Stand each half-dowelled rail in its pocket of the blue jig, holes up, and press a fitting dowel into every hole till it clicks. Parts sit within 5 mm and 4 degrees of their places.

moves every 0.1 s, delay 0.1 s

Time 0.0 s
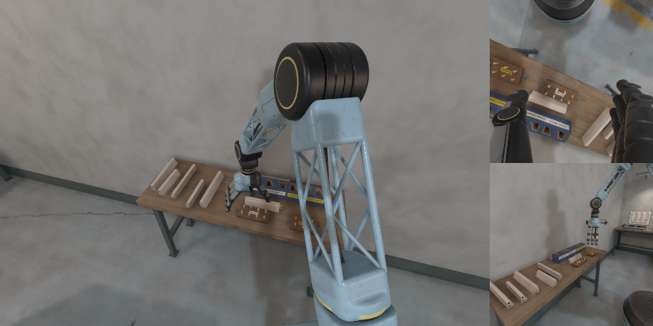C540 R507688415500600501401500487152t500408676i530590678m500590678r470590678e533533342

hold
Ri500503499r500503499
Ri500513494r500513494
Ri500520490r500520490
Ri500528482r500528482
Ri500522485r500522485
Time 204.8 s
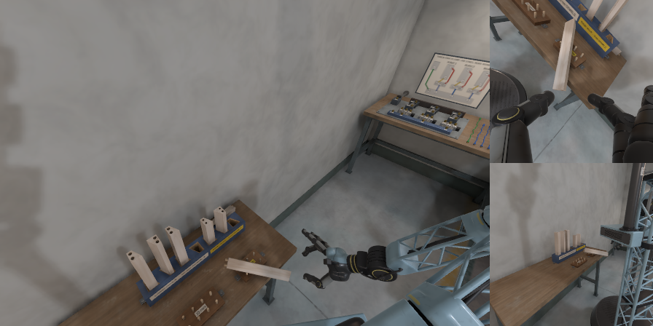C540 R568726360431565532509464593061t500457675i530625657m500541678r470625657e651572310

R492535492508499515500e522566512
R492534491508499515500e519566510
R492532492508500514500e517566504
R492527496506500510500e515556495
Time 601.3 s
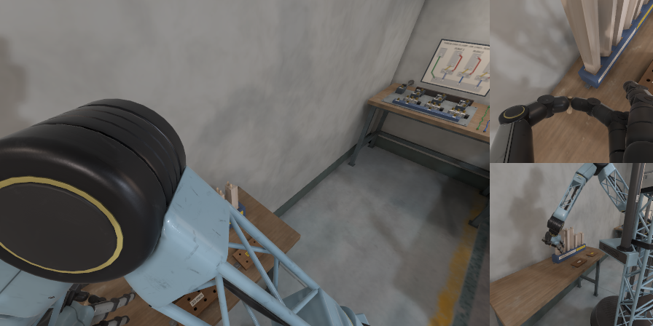C540 R397667312483564575593536491002t500484657i530600674m500509660r470611668e476531280

R516469523524493492500
R518469527526493491500
R519468529526494491500
R519469529526495491500
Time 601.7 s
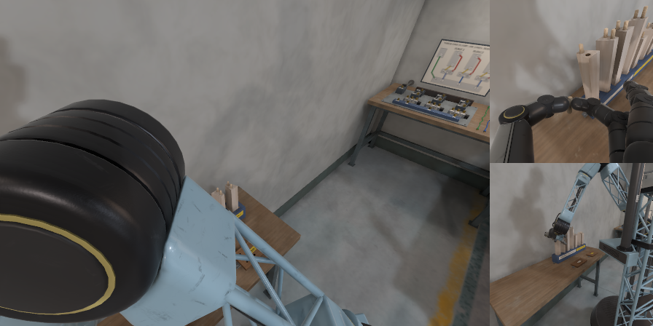C540 R403654321479538590596524512002t500484657i530600674m500509660r470611668e477530275

R519469530526497491500
R518471529525498491500
R513478526520499492500
R509487522515500494500
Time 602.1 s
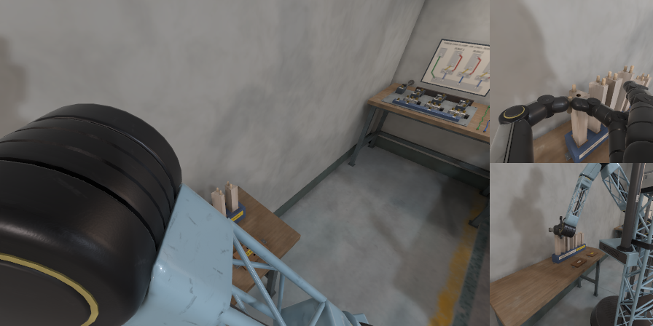C540 R411641333478510597597506522002t500484657i530600674m500509660r470611668e476531274

R504497520509500497500
R499503519
R497506518
R497507515
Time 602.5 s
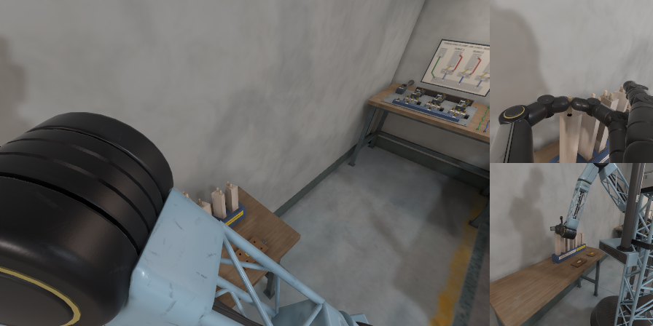C540 R412640340477501597597500523002t500484657i530600674m500509660r470611668e473533276

R498505510501500500500
hold
hold
hold
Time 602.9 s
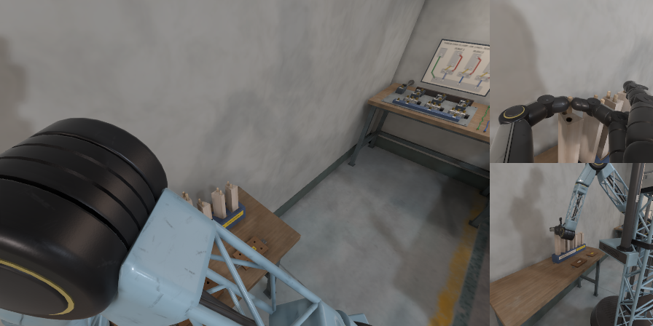C540 R411642344478500597597500522002t500484657i530600674m500509660r470611668e471535277

hold
R501502499
R502504498
R502506499
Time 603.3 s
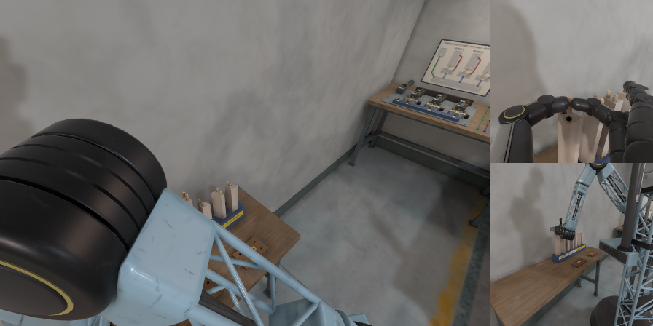C540 R411642344478500597597500522002t500484657i530600674m500509660r470611668e470536277

R501506500
R500505500
R500503500
hold
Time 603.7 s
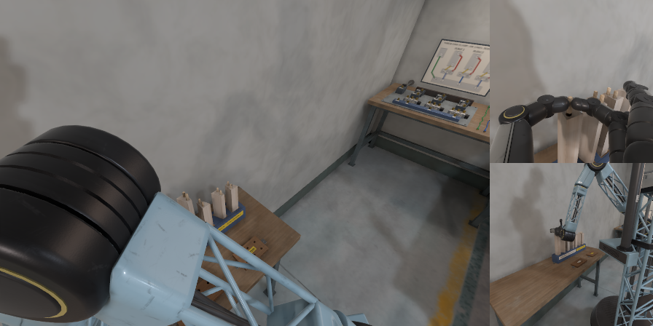C540 R411644344478500597597500522002t500484657i530600674m500509660r470611668e468537278

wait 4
R500500500
hold
R500501500
R500501500
R500502500
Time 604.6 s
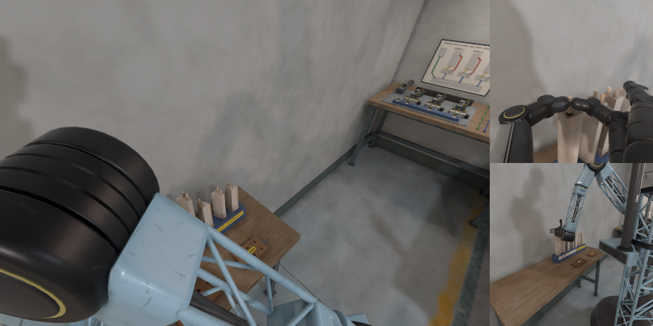C540 R411645344478500597597500522002t500484657i530600674m500509660r470611668e468538278

R500502500
R500502500
R500502500
hold
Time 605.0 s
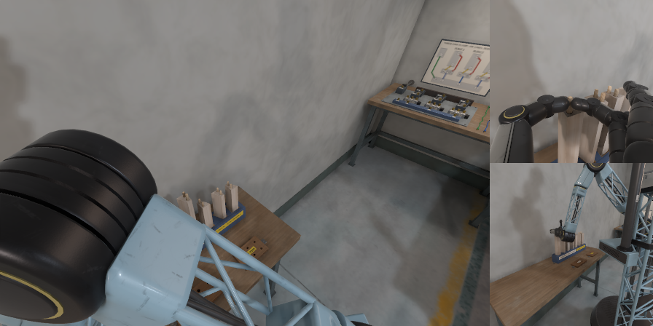C540 R411646344478500597597500522002t500484657i530600674m500509660r470611668e467538278

hold
hold
R501501500t500504498m500495498
Rt500505497i500498501m500493497r500499501
R500502500i500497502r500498501
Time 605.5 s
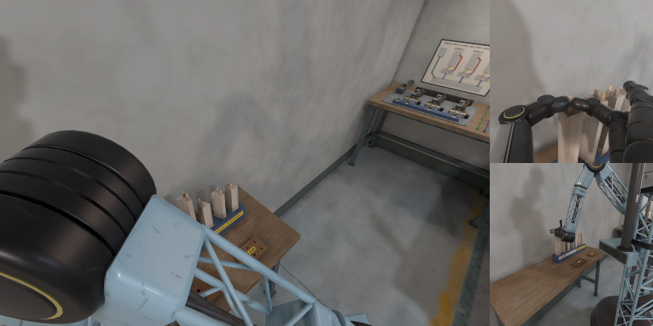C540 R411646344478500597597500522002t500484657i530600674m500509660r470611668e467538278

R500502500t500506497i500496502m500492496
R500503500i500496502r500498501
Rr500496503
Rr500495503
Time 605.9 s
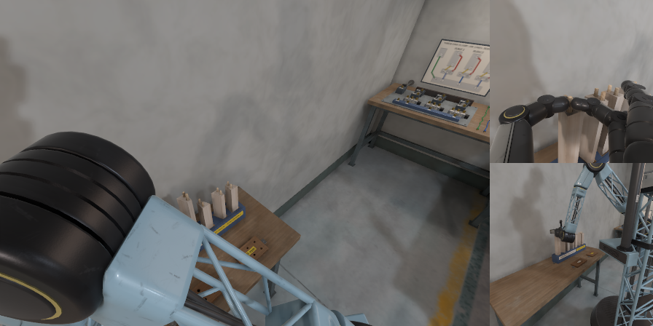C540 R411647344478500597597500522001t500485657i530596676m500509660r470608670e466539278

hold
Ri500499500r500500499
Rr500499500
Rr500497501
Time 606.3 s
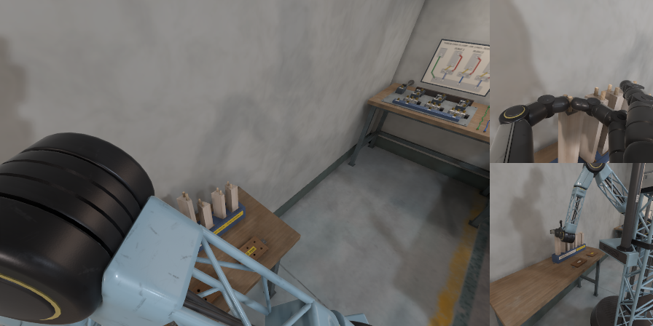C540 R411647344478500597597500522001t500485657i530595676m500509660r470604672e466539278

Rr500494503
Rt500507496i500502499m500489494
Rt500513492i500505498m500481488r500499500
Rt500512493i500504498
